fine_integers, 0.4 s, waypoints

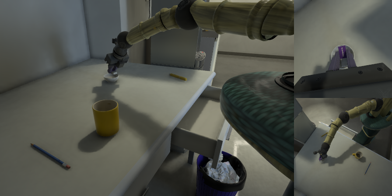R 834 237 811, 60 18 -78, 29 -96 1, 21. Camera -112 472 1124, 81 -38 -45, -43 -91 0
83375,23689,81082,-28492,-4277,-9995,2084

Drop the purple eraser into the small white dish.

83315,24035,80019,-28496,-4316,-9992,0
